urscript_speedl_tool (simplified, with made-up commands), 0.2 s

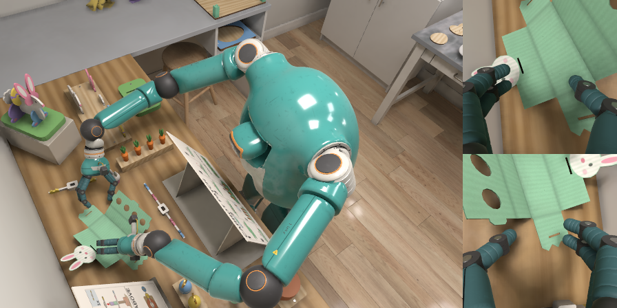R -364 1052 544, 5 76 -65, -76 -40 -52, 60, tips 0 -39 145, 12 38 146, -12 38 146. L -276 1044 385, -64 73 24, 76 56 32, 75, tips 0 47 146, 12 -45 147, -12 -45 147. Base. Camera 1899, 6 81 58, 100 -7 0

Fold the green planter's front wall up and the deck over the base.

right: speedl(in_tool([0.024, 0.148, 0.095, -0.05, -0.19, -0.25]), a=5)
right: rq_move(134)
right: set_thumb([0.000, 0.000, 0.000])
right: set_index([0.000, 0.000, 0.000])
right: set_middle([0.000, 0.000, 0.000])
left: speedl(in_tool([-0.008, 0.002, 0.008, 0.06, -0.09, -0.11]), a=5)
left: rq_move(103)
left: set_thumb([0.000, 0.000, 0.000])
left: set_index([0.000, 0.000, 0.000])
left: set_middle([0.000, 0.000, 0.000])
set_base([0.000, 0.000, 0.00])
